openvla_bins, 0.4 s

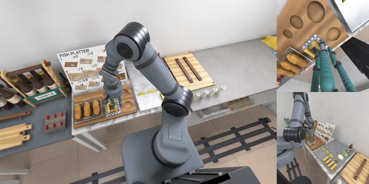R -135 73 820, 0 55 84, 96 -23 15, 35. Base. Camera 802, 0 -55 -84

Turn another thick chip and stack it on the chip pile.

207 108 136 128 128 128 69 128 128 128
